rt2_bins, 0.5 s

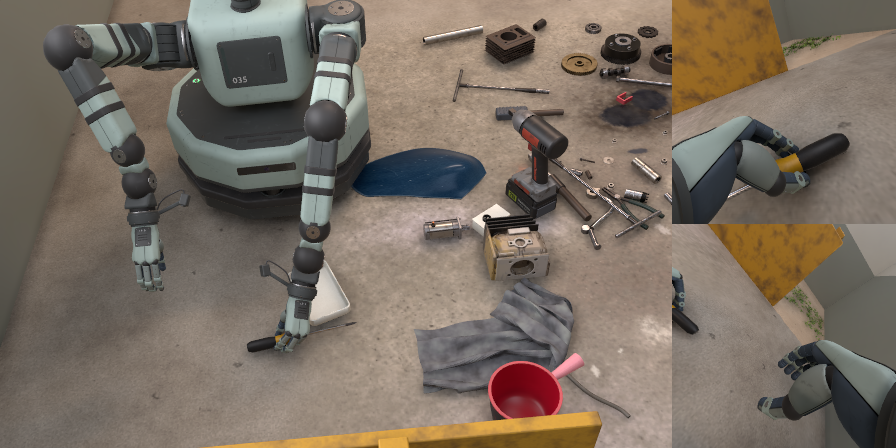R 552 -223 194, 9 0 -100, 100 0 9, 46, tips 13 10 104, 18 69 105, 3 69 105, -10 69 102. L 629 6 18, 12 -50 -86, -99 -16 -4, 22, tips 13 -11 105, 21 -46 106, 6 -45 105, -8 -36 47. Camera 1550 200 1323, -70 -3 -72, 5 99 -9

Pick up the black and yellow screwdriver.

0 128 128 128 128 128 128 109 128 128 128 128 128 128 128 128 128 128 128 128 128 128 128 128 128 128 121 128 133 128 127 115 128 128 112 128 128 129 131
